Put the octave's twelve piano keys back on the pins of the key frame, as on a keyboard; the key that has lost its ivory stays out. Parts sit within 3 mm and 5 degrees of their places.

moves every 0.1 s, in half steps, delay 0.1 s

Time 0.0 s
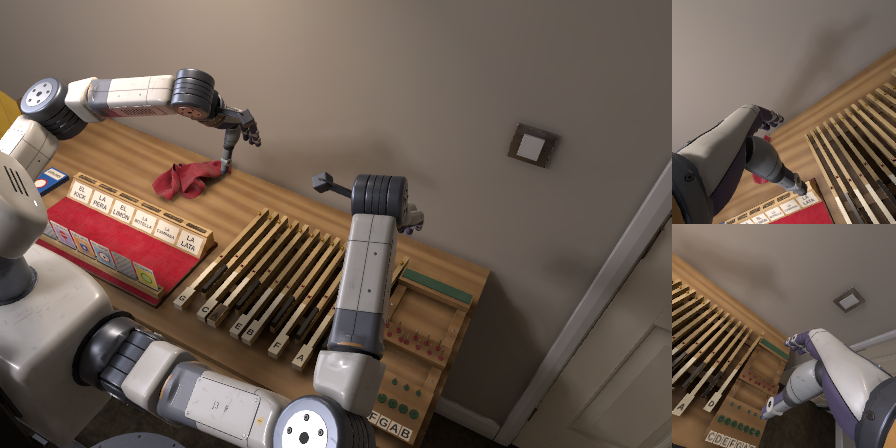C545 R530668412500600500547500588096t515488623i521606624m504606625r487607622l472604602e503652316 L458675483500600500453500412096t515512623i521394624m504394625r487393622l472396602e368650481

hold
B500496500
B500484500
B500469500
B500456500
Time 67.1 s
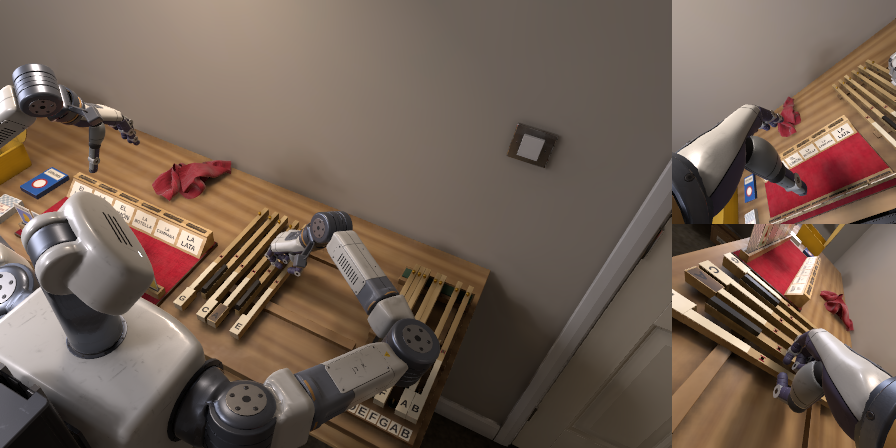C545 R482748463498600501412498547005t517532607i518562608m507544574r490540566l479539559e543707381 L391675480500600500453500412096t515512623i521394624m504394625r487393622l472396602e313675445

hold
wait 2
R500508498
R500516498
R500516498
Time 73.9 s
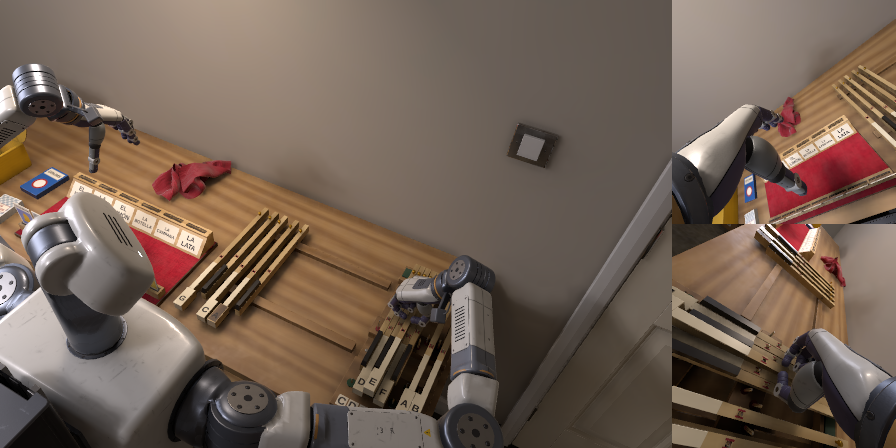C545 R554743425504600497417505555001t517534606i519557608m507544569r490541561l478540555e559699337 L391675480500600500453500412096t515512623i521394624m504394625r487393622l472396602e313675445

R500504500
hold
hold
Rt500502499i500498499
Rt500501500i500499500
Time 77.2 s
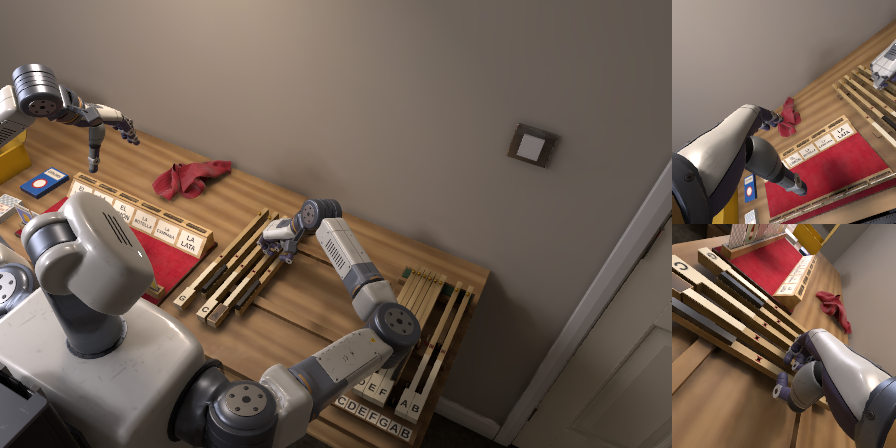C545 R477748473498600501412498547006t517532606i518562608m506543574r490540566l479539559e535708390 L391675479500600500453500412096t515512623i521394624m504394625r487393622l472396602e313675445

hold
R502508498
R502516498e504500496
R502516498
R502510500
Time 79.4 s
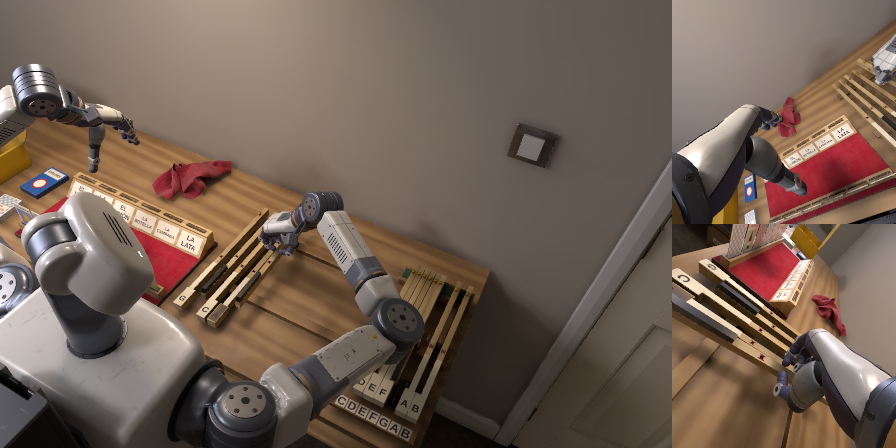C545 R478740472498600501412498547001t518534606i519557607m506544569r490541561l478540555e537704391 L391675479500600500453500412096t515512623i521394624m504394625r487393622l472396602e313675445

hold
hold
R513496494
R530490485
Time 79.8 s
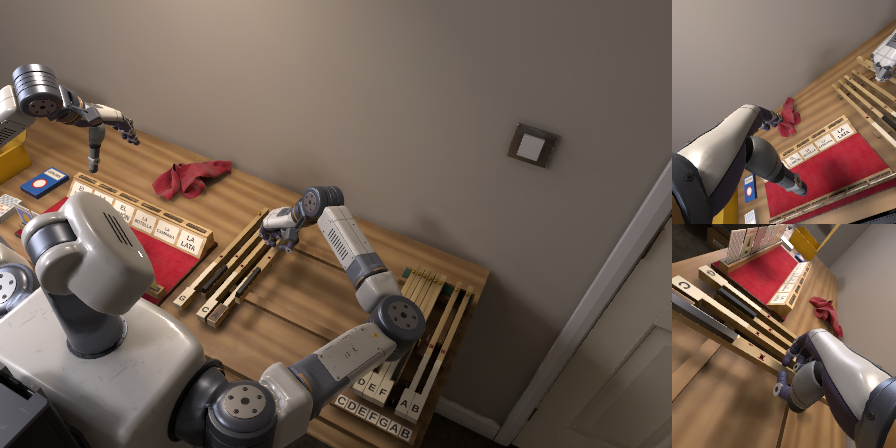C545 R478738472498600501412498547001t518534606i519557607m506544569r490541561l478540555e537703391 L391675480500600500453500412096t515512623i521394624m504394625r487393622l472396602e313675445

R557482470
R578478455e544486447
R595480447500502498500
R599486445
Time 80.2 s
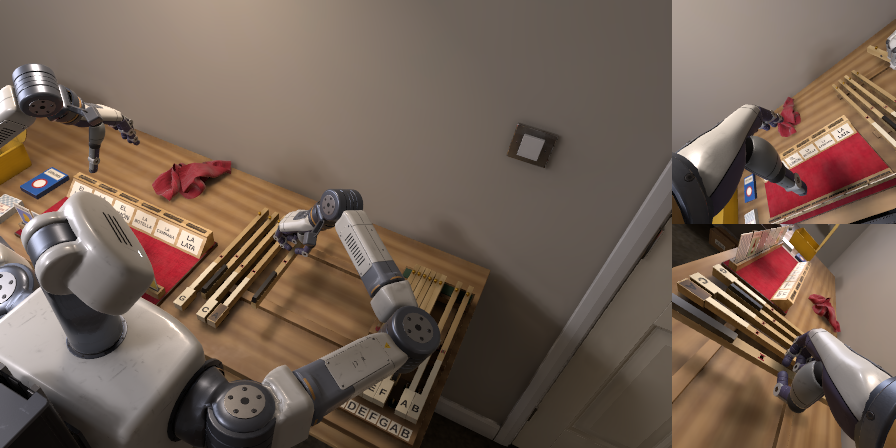C545 R490734466498600501412498547001t518534606i519557607m506544569r490541561l478540555e542702384 L391675480500600500453500412096t515512623i521394624m504394625r487393622l472396602e313675445

R599492447500500498500
R601498447500500498500
R601500447
R601500447e528488430
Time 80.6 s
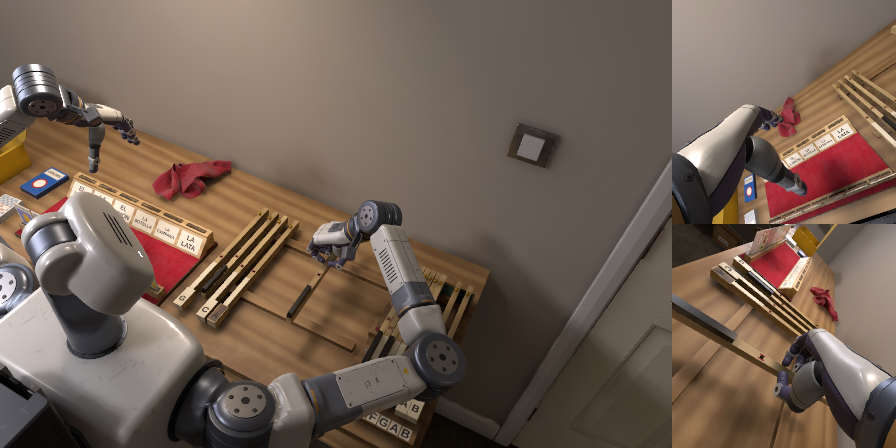C545 R510733455500600502412499548001t518534606i519557607m506544569r490541561l478540555e551701370 L391675480500600500453500412096t515512623i521394624m504394625r487393622l472396602e313675445

R601500447500502498500
R599498447
R600500445
R601500447
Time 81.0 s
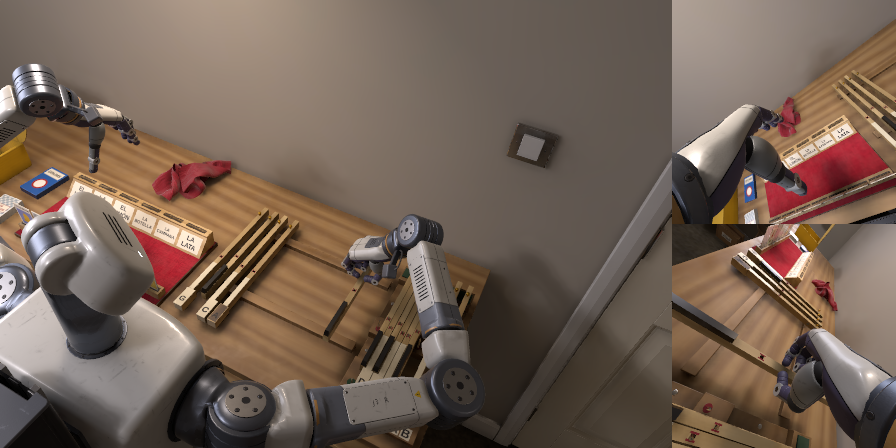C545 R530733444500600502413500548001t518534606i519557607m506544569r490541561l478540555e556699357 L391675479500600500453500412096t515512623i521394624m504394625r487393622l472396602e313675445

R599500447500500498500
R599498447
R601500447e506488463
R599500447e505488469
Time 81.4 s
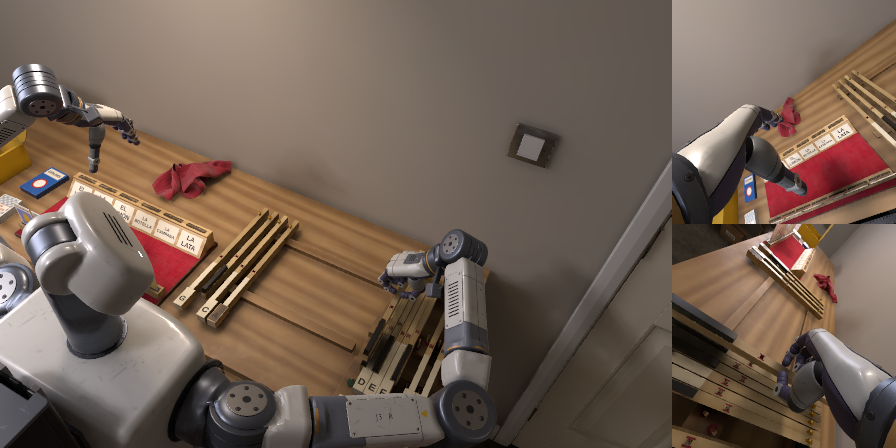C545 R551733433501600502413500549001t518534606i519557607m506544569r490541561l478540555e558698347 L391675479500600500453500412096t515512623i521394624m504394625r487393622l472396602e313675445

R589504452e504490479
R574508460e503494488
R547512475
R525512487
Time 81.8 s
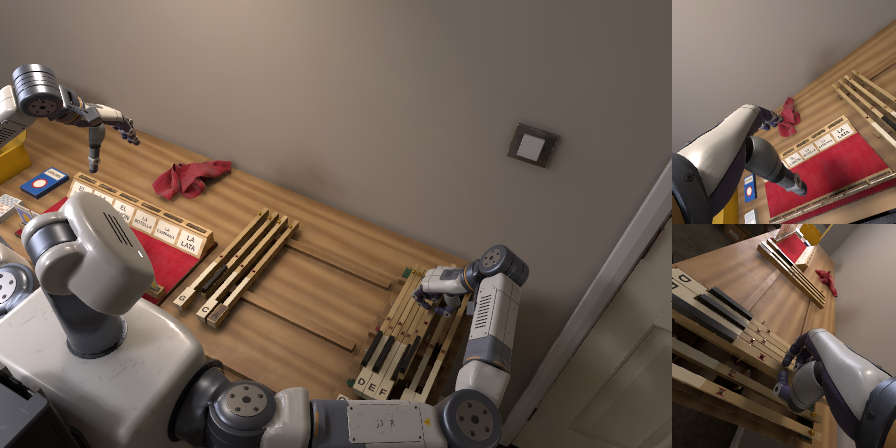C545 R567734424501600502413500549001t518534606i519557607m506544569r490541561l478540555e559696342 L391675479500600500453500412096t515512623i521394624m504394625r487393622l472396602e313675445

R508508495
hold
R500500500
hold
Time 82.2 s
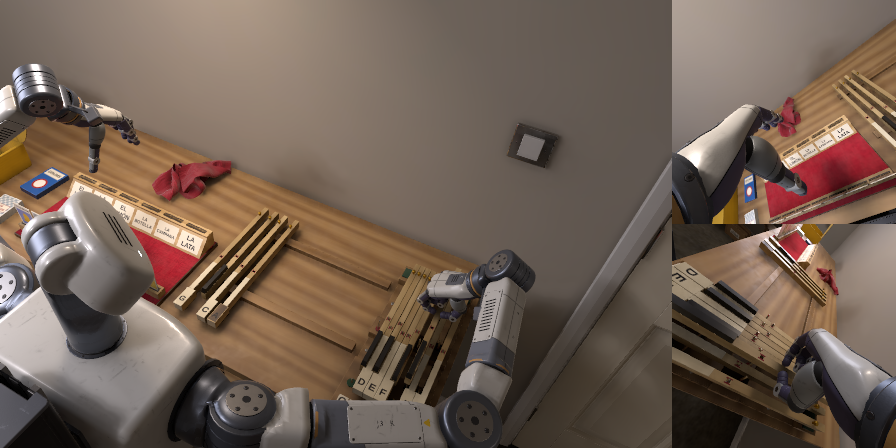C545 R569735423501600502413500549001t518534606i519557607m506544569r490541561l478540555e559697341 L391675479500600500453500412096t515512623i521394624m504394625r487393622l472396602e313675445

hold
R500504500
R500512500502500500500
R500518500
R500522500
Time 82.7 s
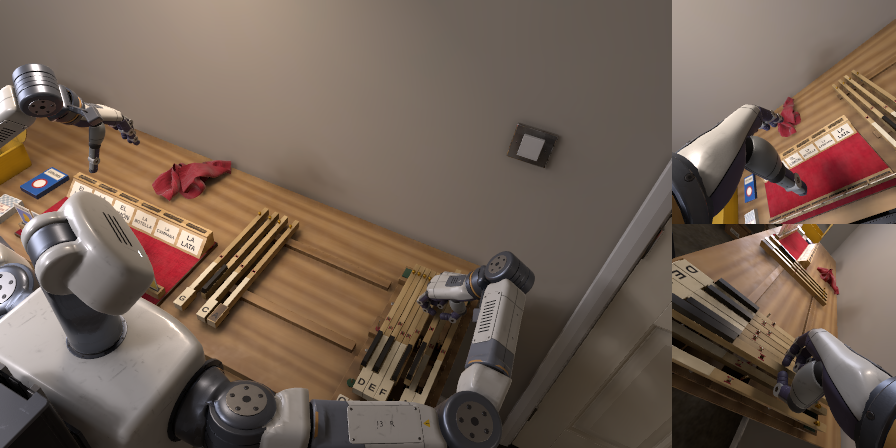C545 R569737423501600502413500549001t518534606i519557607m506544569r490541561l478540555e559697341 L391675479500600500453500412096t515512623i521394624m504394625r487393622l472396602e313675445

R500524500
R500524500
R500522500498500500500
R500520502
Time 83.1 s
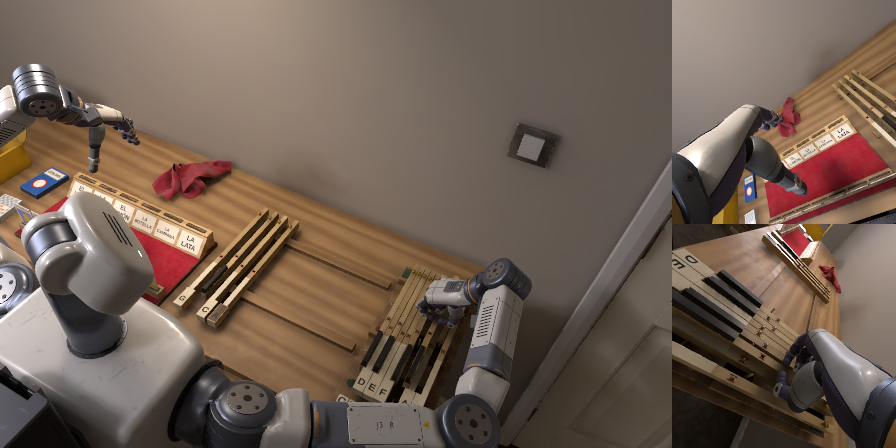C545 R569742423501600502413500549001t518534606i519557607m506544569r490541561l478540555e559699341 L391675479500600500453500412096t515512623i521394624m504394625r487393622l472396602e313675445

R500512502498500500500
R500504500
hold
hold
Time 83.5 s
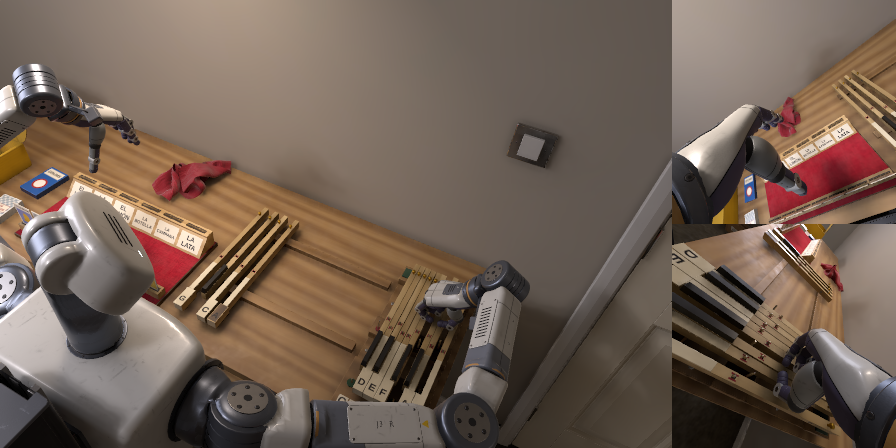C545 R569744424501600501413500549001t518534606i519557607m506544569r490541561l478540555e558700342 L391675480500600500453500412096t515512623i521394624m504394625r487393622l472396602e313675445

R500500500t500501500i500499500
Rt499500500i500499500
Rt500498500i500502500
Ri500504500
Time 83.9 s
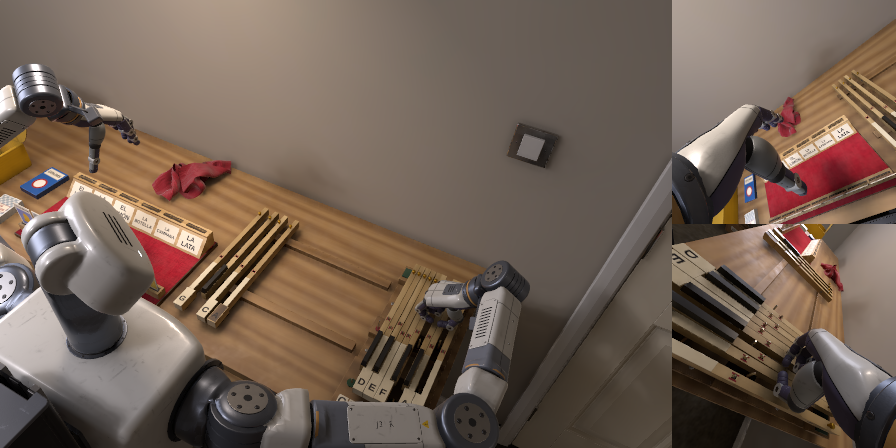C545 R569744423501600501413500549001t517534606i519557608m506544569r490541561l478540555e558700342 L391675479500600500453500412096t515512623i521394624m504394625r487393622l472396602e313675445

Ri499504500m500500502r500500502l500500502
Rm500500504r500499503l500499503
R498496502m500500504
R494490503r500500502l500499502
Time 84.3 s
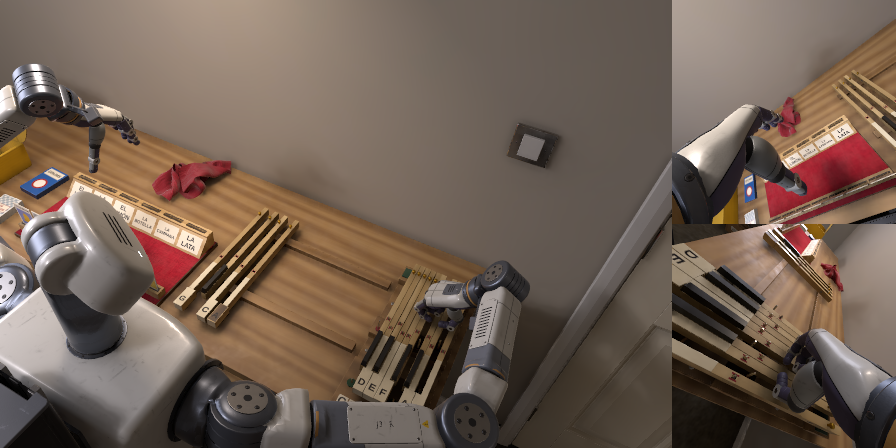C545 R569744424501600501413500549005t518532606i518561608m506543572r491540564l478540558e558700342 L391675479500600500453500412096t515512623i521394624m504394625r487393622l472396602e313675445

R479486510m500500502r500500502
R452486521
R427490534500500502500
R408496542e500500514
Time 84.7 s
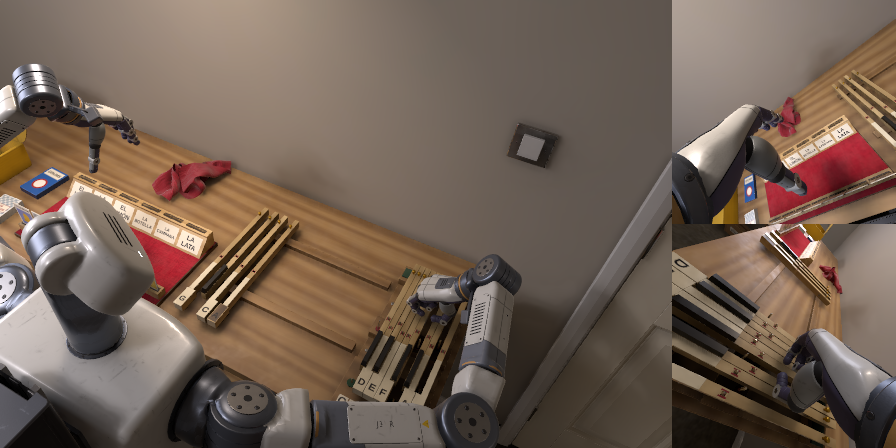C545 R563741426501600501413500549005t518532606i518562608m506543574r491540566l478539559e558699342 L391675479500600500453500412096t515512623i521394624m504394625r487393622l472396602e313675445

R400500545
R398500545
R399500547500498502500
R399500547
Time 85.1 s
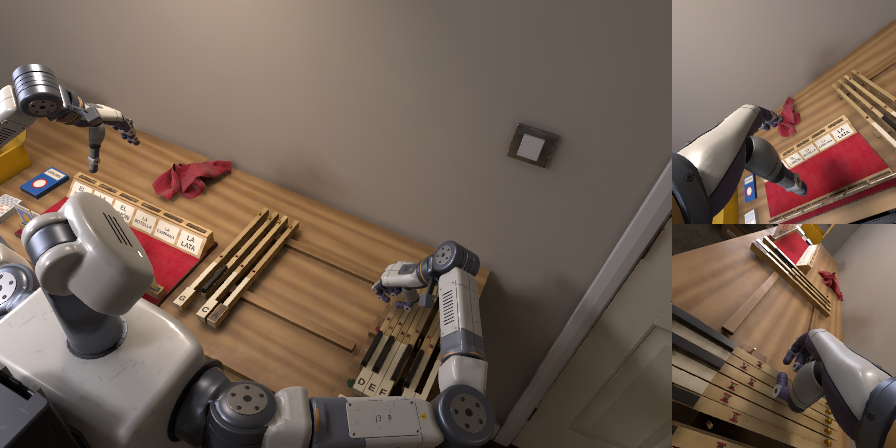C545 R543741435501600501413500549005t518532606i518562608m506543574r491540566l478539559e558700345 L391675479500600500453500412096t515512623i521394624m504394625r487393622l472396602e313675445

R397500548
R398500545e489506547
R399500547500500502500e486504554
R399500547e482506558
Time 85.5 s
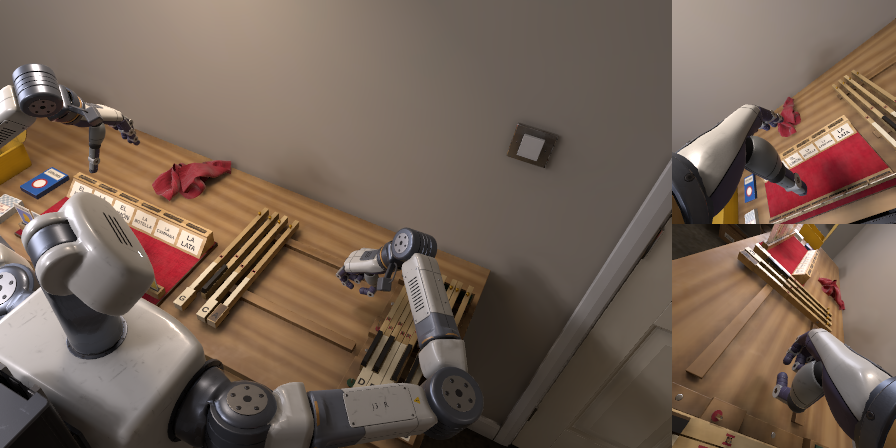C545 R523741445500600501412500548005t518532606i518562608m506543574r491540566l478539559e556703355 L391675479500600500453500412096t515512623i521394624m504394625r487393622l472396602e313675445

R399500547e479508561
R398500545e475508563
R399498547e471506566
R398500545500498502500e465508568
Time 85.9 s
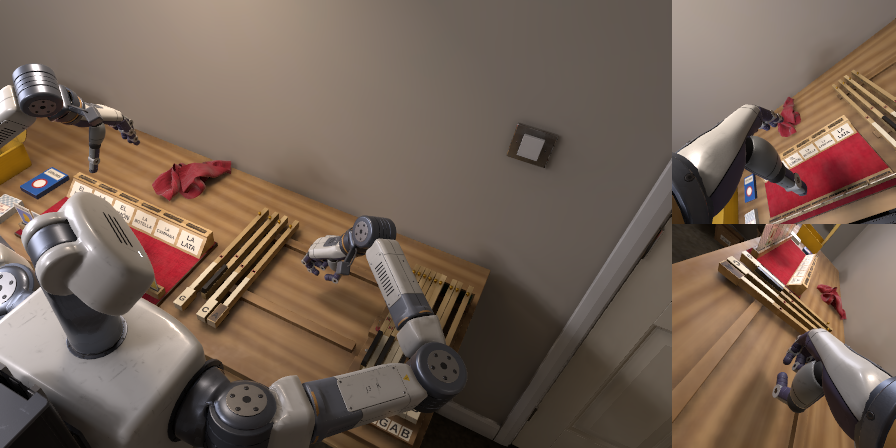C545 R503741454499600500412499548005t518532606i518562608m506543574r491540566l478539559e552704367 L391675479500600500453500412096t515512623i521394624m504394625r487393622l472396602e313675445

R399500547e462504571
R399502547e457502569
R401508547e453504568
R403516549e447508566
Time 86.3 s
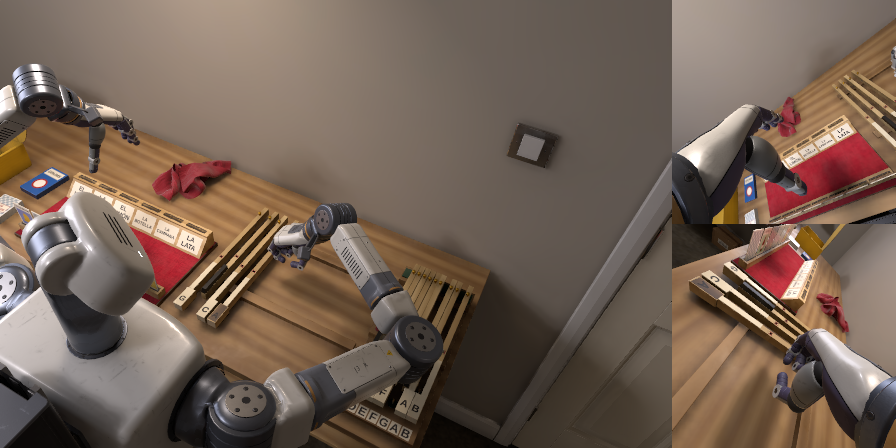C545 R482741463498600500412499547005t518532606i518562608m506543574r491540566l478539559e544705381 L391675480500600500453500412096t515512623i521394624m504394625r487393622l472396602e313675445

R407524549e445510563
R417526545e446510554
R434524536e454510541
R454516523e467508528
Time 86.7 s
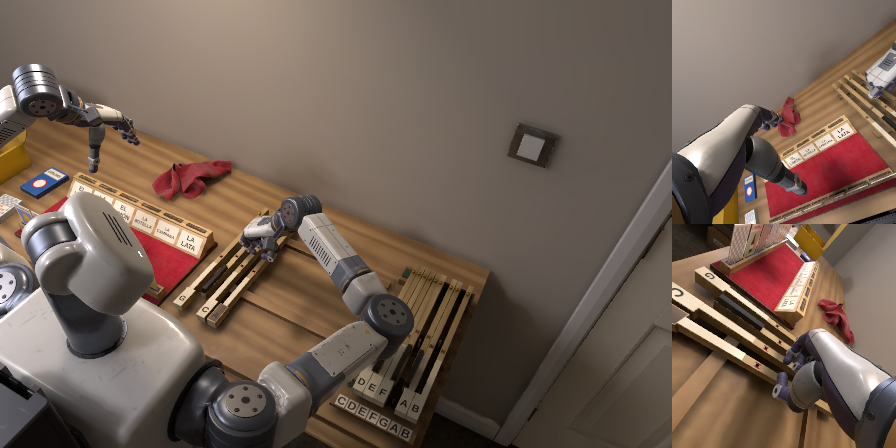C545 R464746473498600500412499547005t518532606i518562608m506543574r491540566l478539559e533706394 L391675480500600500453500412096t515512623i521394624m504394625r487393622l472396602e313675445

R475508513e481506514
R491504505e492504505
Re500500500
hold
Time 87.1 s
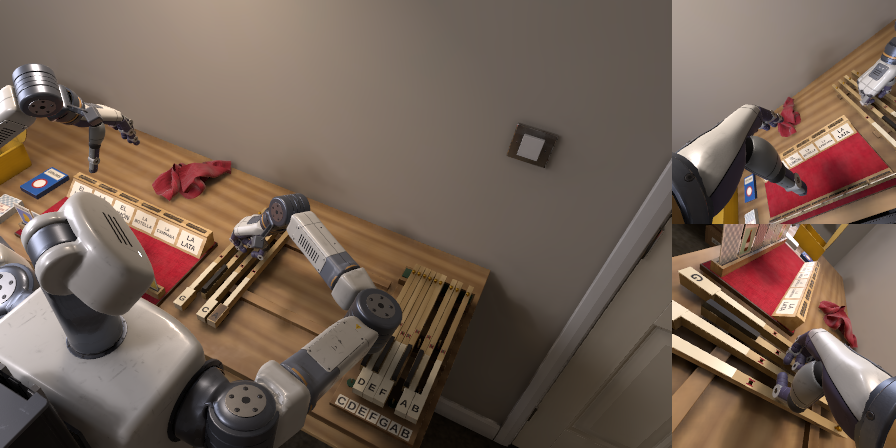C545 R460748475498600500412498547005t518532606i518562608m506543574r491540566l478539559e528707398 L391675479500600500453500412096t515512623i521394624m504394625r487393622l472396602e313675445

hold
R502508498
R502516498
R502516498
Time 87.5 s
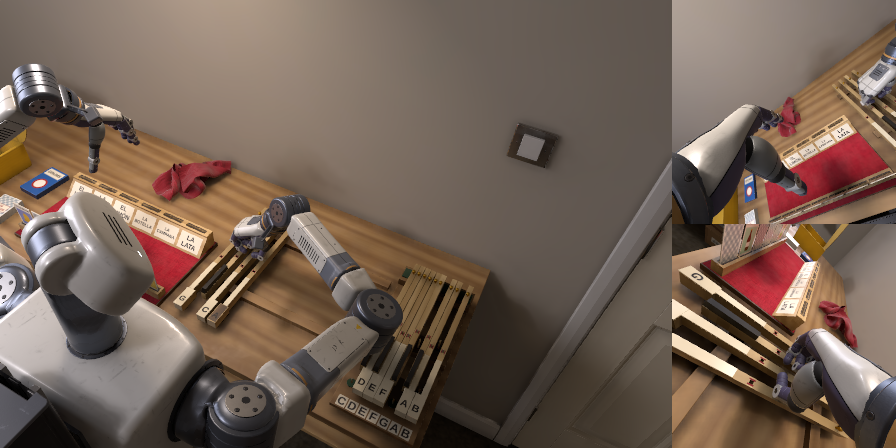C545 R460749475498600501412498547005t518532606i518562608m506543574r491540566l478539559e528707398 L391675479500600500453500412096t515512623i521394624m504394625r487393622l472396602e313675445

R502510500
hold
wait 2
Rt500505500i501495500
hold
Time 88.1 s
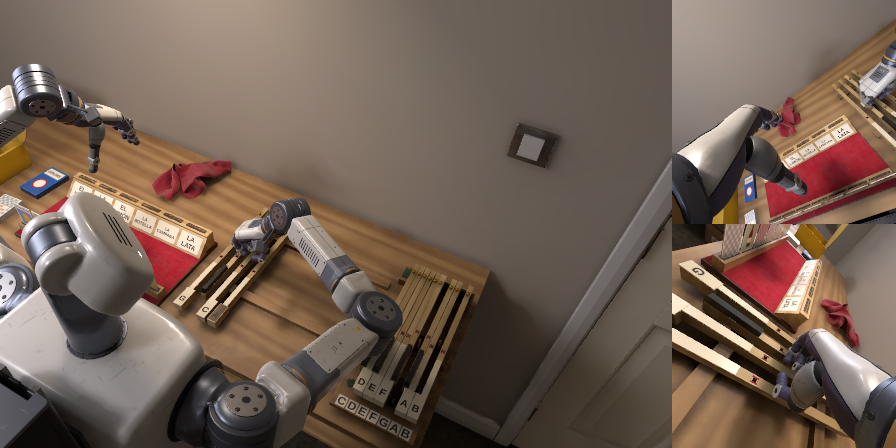C545 R460750475498600501412498547005t518532606i518562608m506543574r491540566l478539559e528709397 L391675479500600500453500412096t515512623i521394624m504394625r487393622l472396602e313675445

Ri501495500
Rt500498500i500499500
Rt500500499i500498499m500500498r499500498l501500499
R500502500i500498498m500500497r500500497l501501498
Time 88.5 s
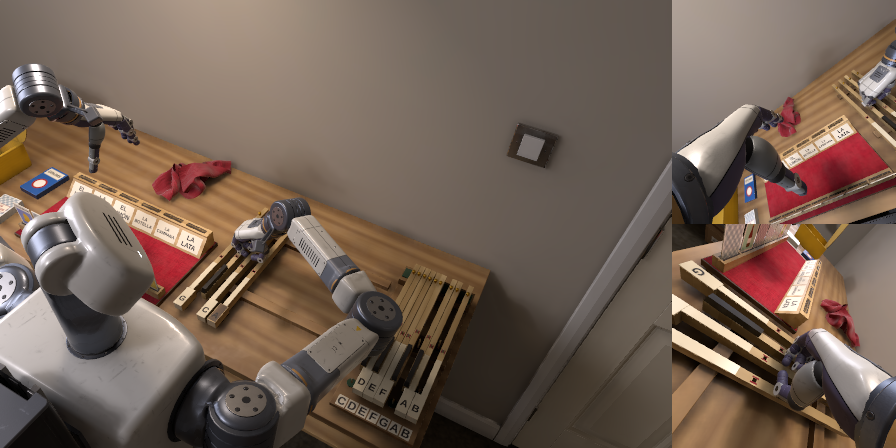C545 R460750475498600501412498547001t518535607i519558608m506543574r491540566l478539559e528709398 L391675479500600500453500412096t515512623i521394624m504394625r487393622l472396602e313675445

R500500500t500502499i500498499m500500497r500500497
R500496500m500500497r500501498l500500498
R500484500r500501498l500500498
R500464500i500498499
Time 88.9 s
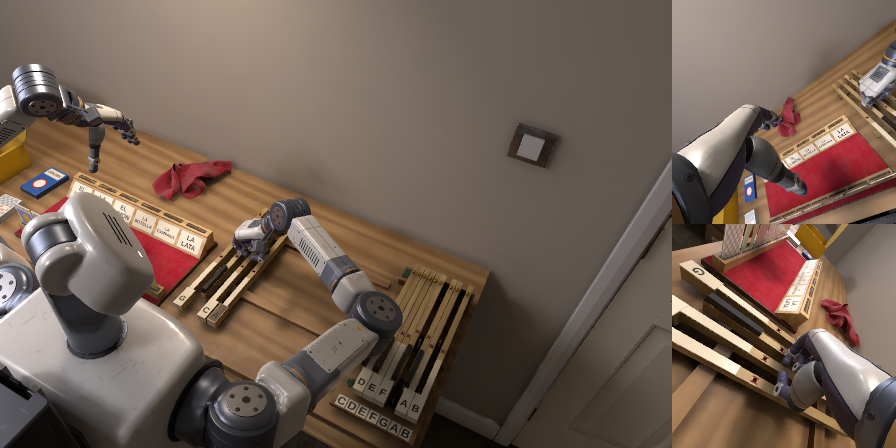C545 R460750474498600501412498547001t518534606i518558608m506543571r490540563l479540557e528709398 L391675479500600500453500412096t515512623i521394624m504394625r487393622l472396602e313675445

R500448500
R500438500
R500448500
R498470500
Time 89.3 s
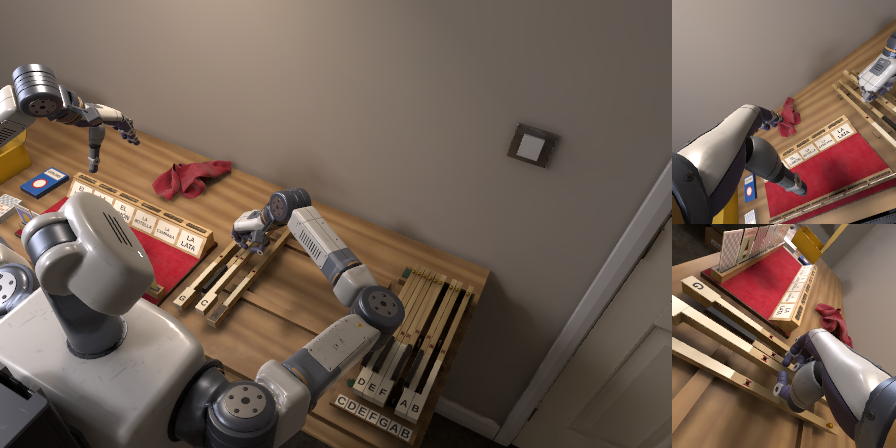C545 R460742474498600501412498547001t518534606i518558608m506543569r490541561l479540555e529705398 L391675479500600500453500412096t515512623i521394624m504394625r487393622l472396602e313675445

hold
hold
hold
R515494492
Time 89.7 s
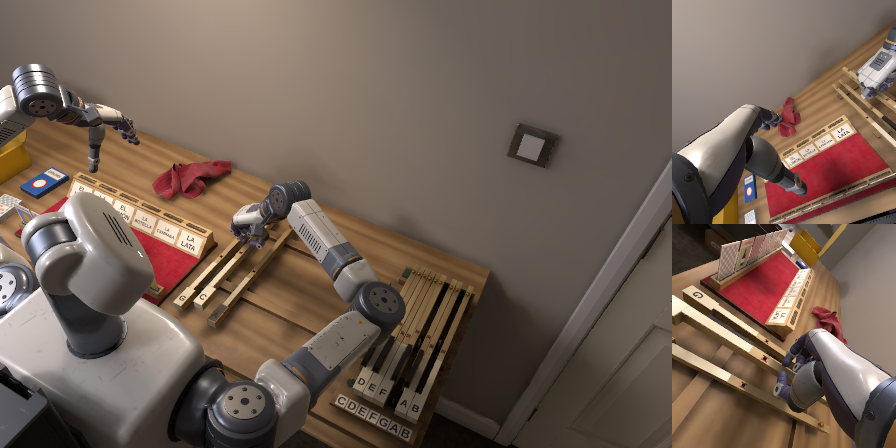C545 R460738474498600501412498547001t518534606i518558608m506543569r490541561l479540555e529703399 L391675480500600500453500412096t515512623i521394624m504394625r487393622l472396602e313675445

R532490482
R559482469e544490461
R578478457e556488445
R593478449e561488435
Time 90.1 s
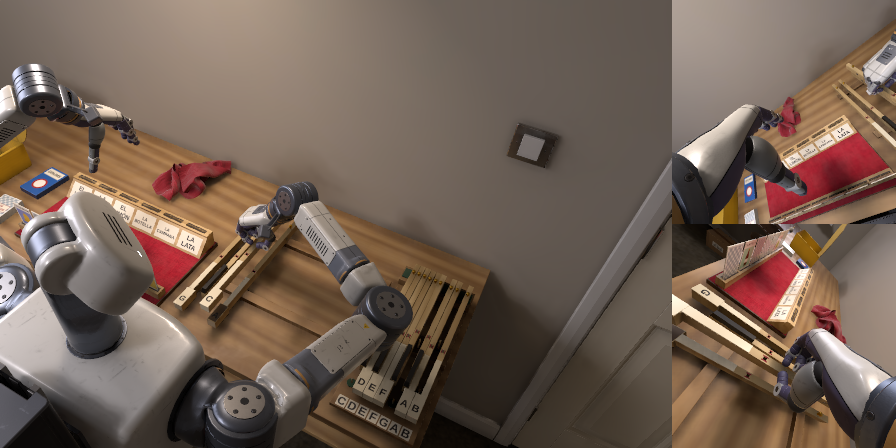C545 R466736471498600501412498547001t518534606i518558608m506543569r490541561l479540555e533702395 L391675480500600500453500412096t515512623i521394624m504394625r487393622l472396602e313675445

R599486447
R601494447500500498500
R601498447
R600500445
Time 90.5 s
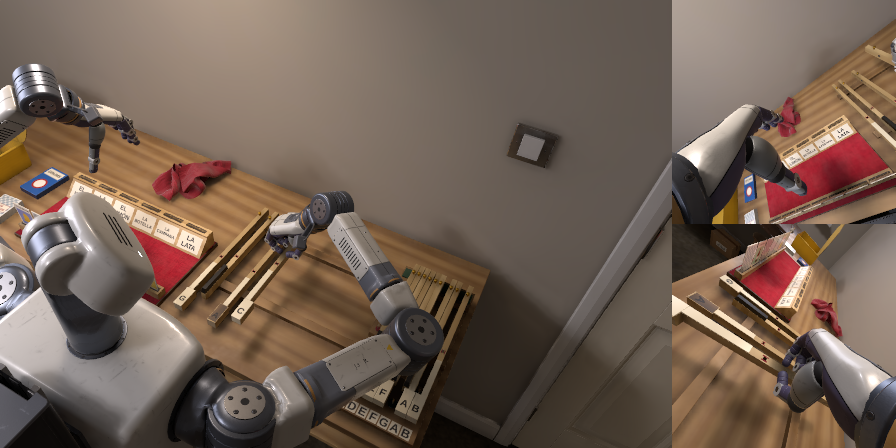C545 R485733461499600501412498547001t518534606i518558608m506543569r490541561l479540555e545701381 L391675479500600500453500412096t515512623i521394624m504394625r487393622l472396602e313675445

R600500445
R601500447498498498500e534488426
R601500447
R601500449
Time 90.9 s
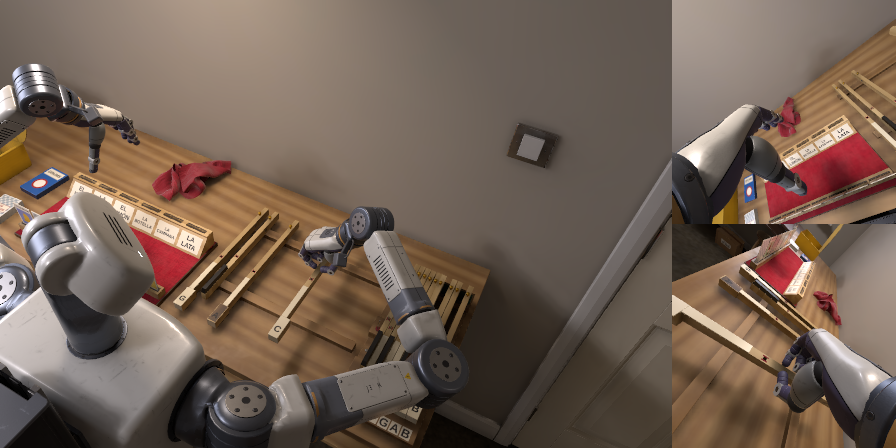C545 R505733450499600501412499547001t518534606i518558608m506543569r490541561l479540555e553701366 L391675479500600500453500412096t515512623i521394624m504394625r487393622l472396602e313675445

R599502447
R601500447
R599500447
R589504452
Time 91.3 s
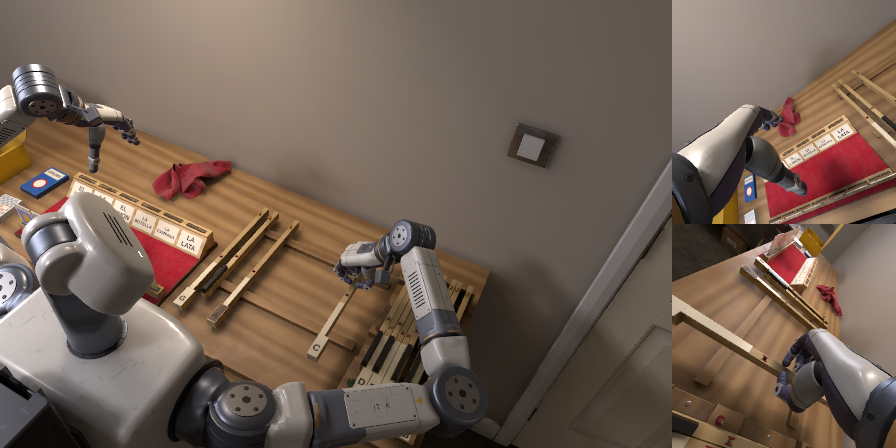C545 R525733440500600501411499546001t518534606i518558608m506543569r490541561l479540555e557700352 L391675479500600500453500412096t515512623i521394624m504394625r487393622l472396602e313675445

R574508460e507488457
R549512474e503494473
R527512487e500500486
Re500502496
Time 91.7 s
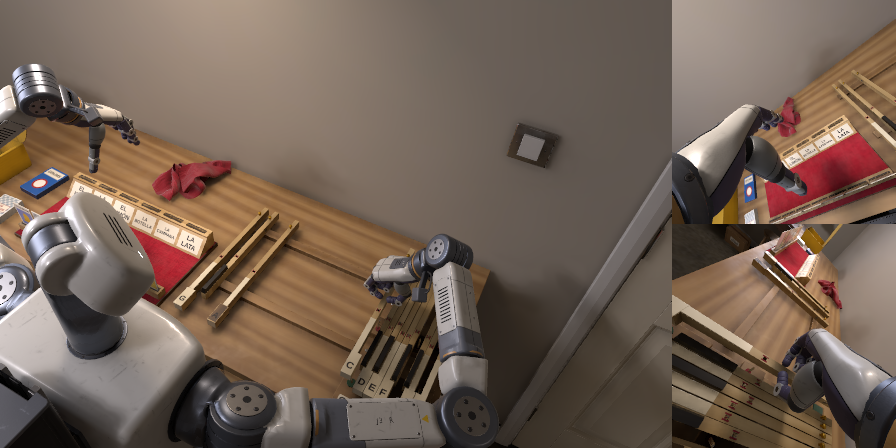C545 R541734431500600501412499547001t518534606i518557608m506543569r490541561l479540555e558698343 L391675479500600500453500412096t515512623i521394624m504394625r487393622l472396602e313675445

R502504500
hold
hold
hold
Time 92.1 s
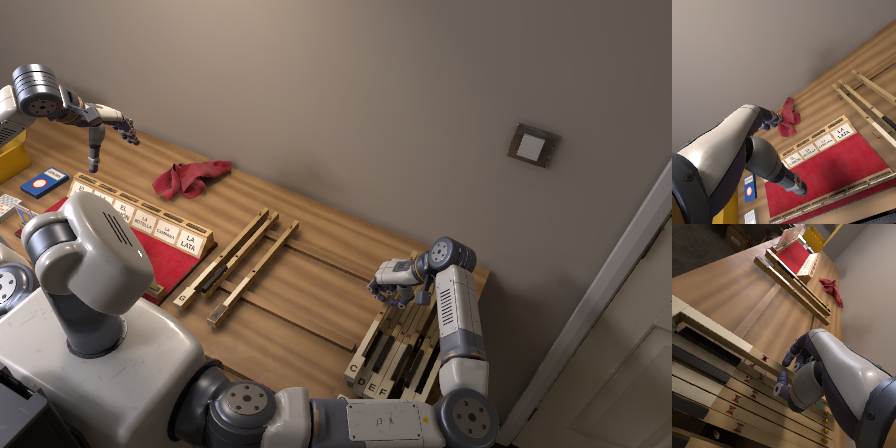C545 R542736431500600500411500546001t518534606i518557608m506543569r490541561l479540555e558699343 L391675480500600500453500412096t515512623i521394624m504394625r487393622l472396602e313675445

R500504498502500498500
R498512498504502496500
R500518498
R500522500
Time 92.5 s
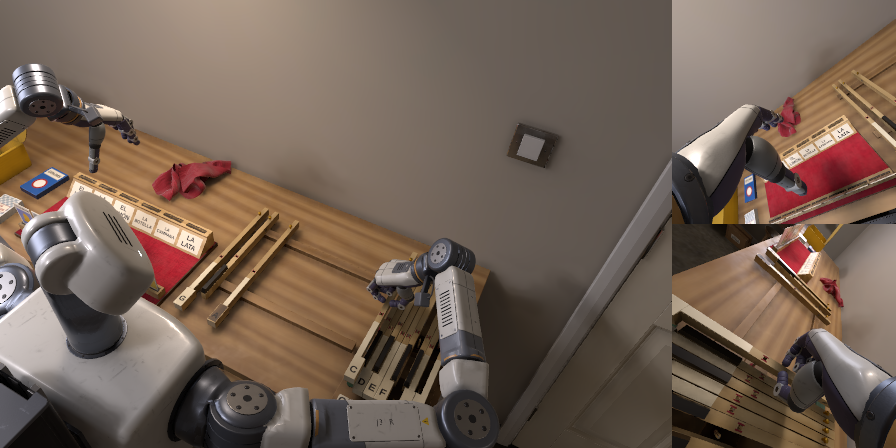C545 R542737431501600501412501547001t518534606i518557608m506543569r490541561l479540555e558699342 L391675480500600500453500412096t515512623i521394624m504394625r487393622l472396602e313675445

R500524500
R498526500
R500522500498500502500
R500518502496500502500
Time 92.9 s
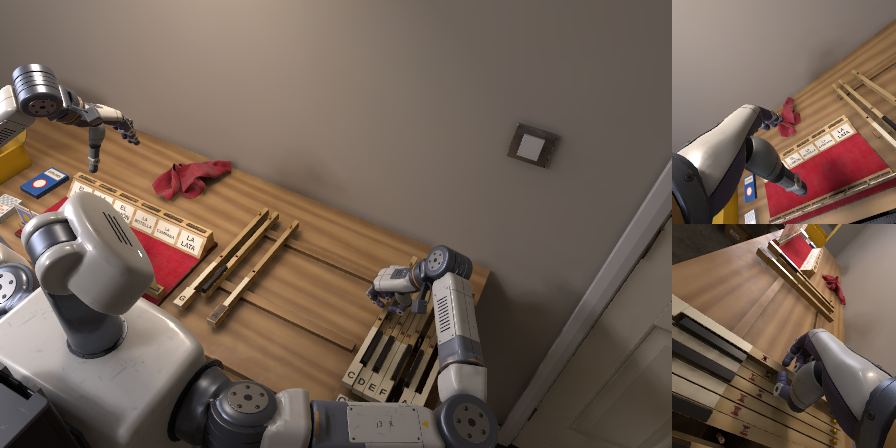C545 R542741431502600502412501547001t518534606i518557608m506543569r490541561l479540555e558700341 L391675480500600500453500412096t515512623i521394624m504394625r487393622l472396602e313675445

hold
R500504500
hold
hold
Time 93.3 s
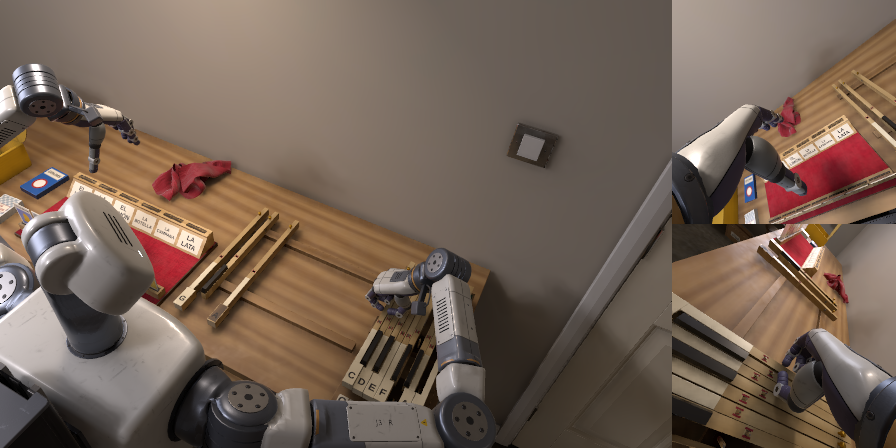C545 R542744431501600500412501547001t518534606i518558608m506543569r490541561l479540555e558701342 L391675480500600500453500412096t515512623i521394624m504394625r487393622l472396602e313675445

hold
Rt500501500i500499500
Rt499500500i500499500
Rt500498500i500502500
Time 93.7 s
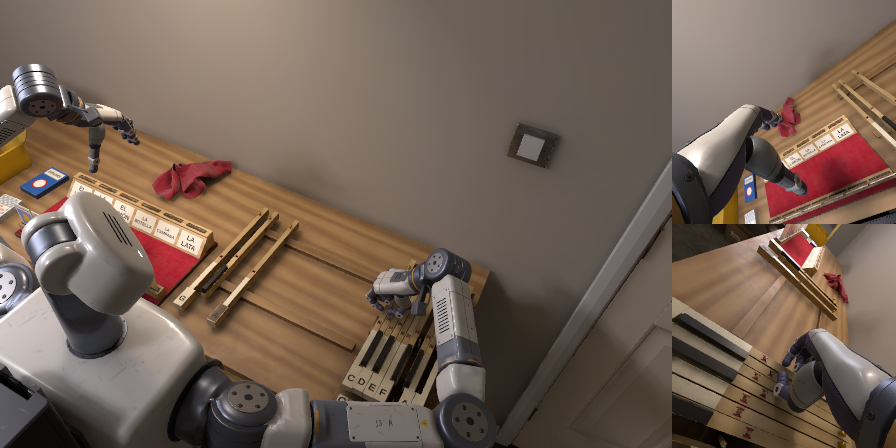C545 R542744431501600500412501547001t518534606i518558608m506543569r490541561l479540555e558701342 L391675479500600500453500412096t515512623i521394624m504394625r487393622l472396602e313675445

Ri499504500m500500501r500500501l500500501
Rm500500502r500500502l500500502
Rm500500502
R498496502i500501500m500500502r500500502l500500502
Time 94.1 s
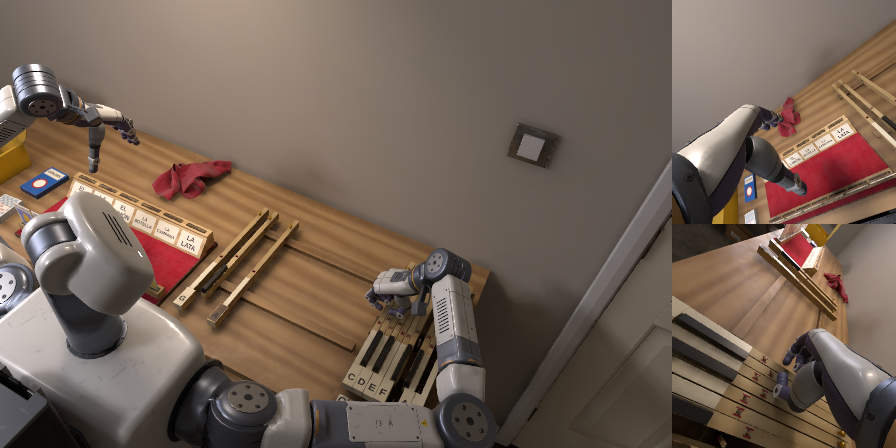C545 R542744431501600500412501547004t517533606i518561608m506543570r490541562l479540556e558701342 L391675479500600500453500412096t515512623i521394624m504394625r487393622l472396602e313675445

R494490505m500500502r500500502
R479486514m500500502
R455488529m500500502r500499501l500500501
R430490544r500499501
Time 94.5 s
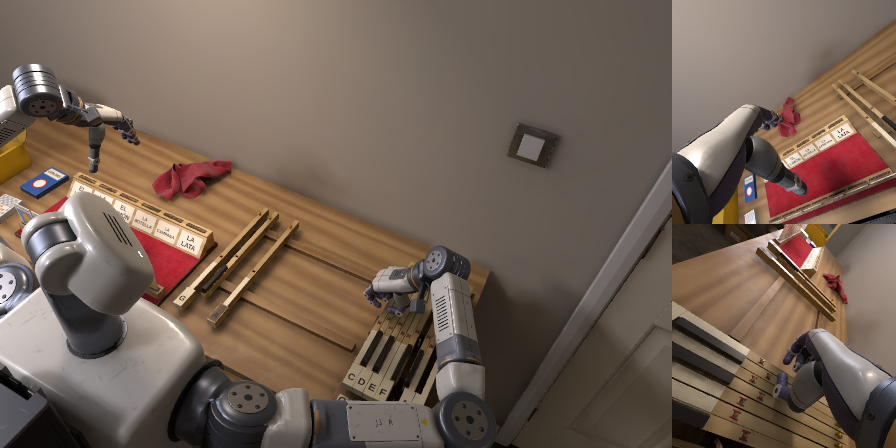C545 R540742432501600500412501547005t518532606i518562608m506543573r490541565l478540558e558701343 L391675479500600500453500412096t515512623i521394624m504394625r487393622l472396602e313675445

R414494556e490506555
R406498561500500502500l501499501e487506564
R404500563e483508566
R404502563e478508573
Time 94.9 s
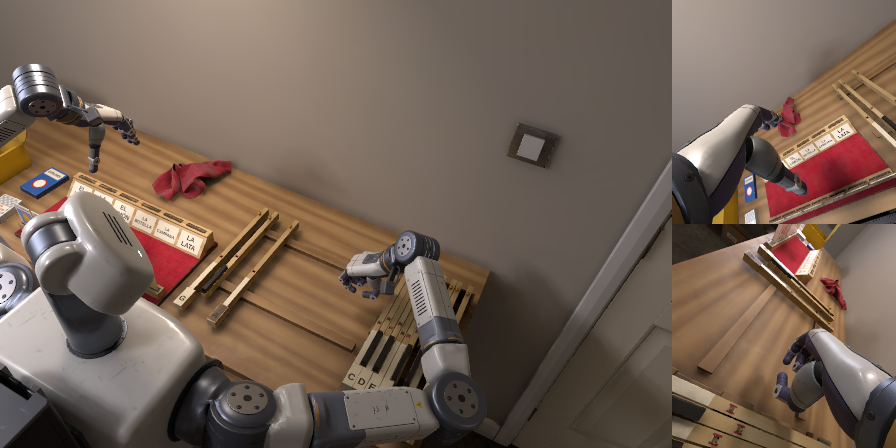C545 R524741442500600500412500547005t517532606i518562608m506543574r491540566l478539559e556702354 L391675479500600500453500412096t515512623i521394624m504394625r487393622l472396602e313675445

R404500563e474508573
R404500563502500502500e470506574
R404500563
R404500561
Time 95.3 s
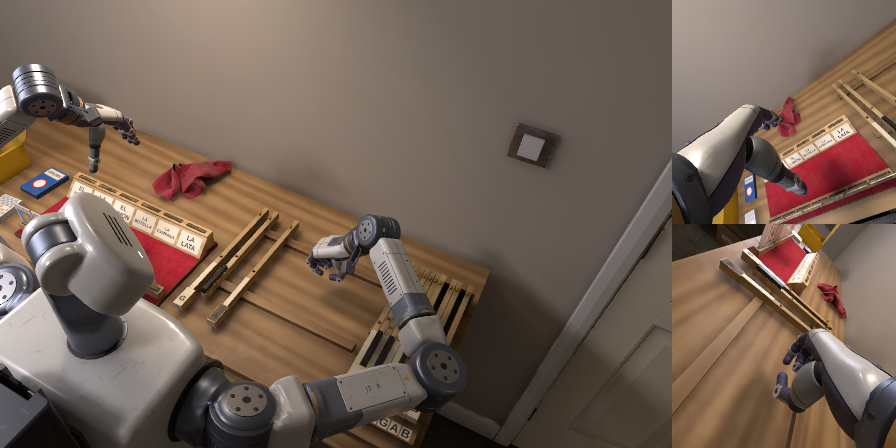C545 R505741455500600500412500547005t517532606i518562608m506543574r491540566l479539560e551704369 L391675479500600500453500412096t515512623i521394624m504394625r487393622l472396602e313675445

R406500561
R404500563
R404500561502500502500e446496574
R404506561
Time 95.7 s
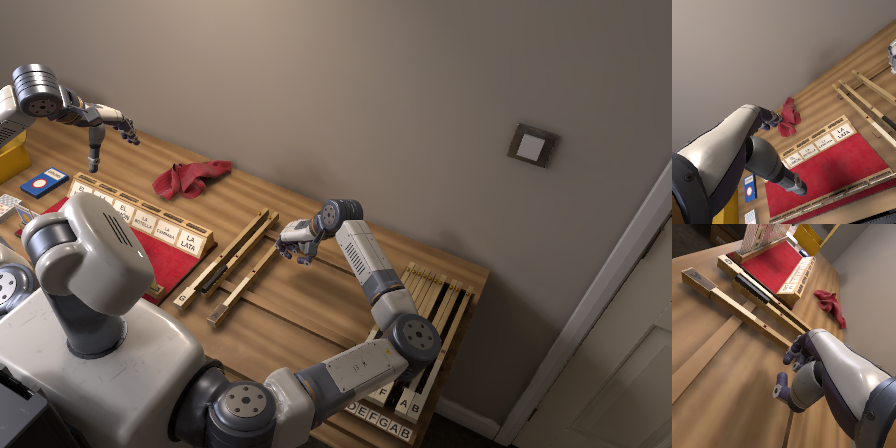C545 R486741467499600500412499547005t517532606i518562608m506543574r491540566l479539560e542705384 L391675479500600500453500412096t515512623i521394624m504394625r487393622l472396602e313675445

R404516559
R407524553
R415526548
R434524536
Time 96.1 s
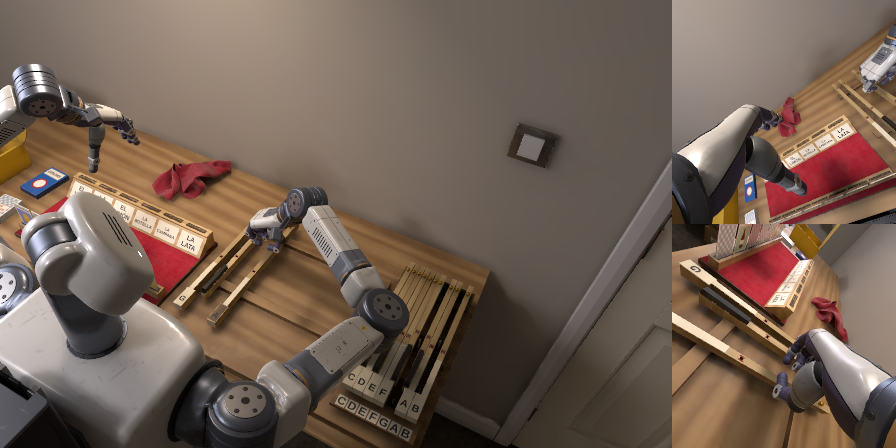C545 R467744478498600501412498547005t517532606i518562608m506543574r491540566l479539560e529705398 L391675479500600500453500412096t515512623i521394624m504394625r487393622l472396602e313675445

R455518525
R475510513
hold
hold
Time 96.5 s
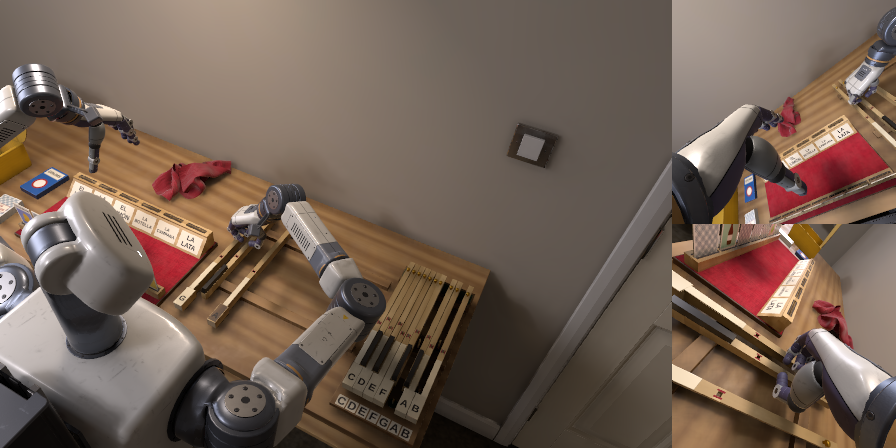C545 R456747484498600501412498547005t517532606i518562608m506543574r491540566l479539560e520707404 L391675480500600500453500412096t515512623i521394624m504394625r487393622l472396602e313675445

hold
R500508498e502500500
R500516498e502504498
R502516498e502504498
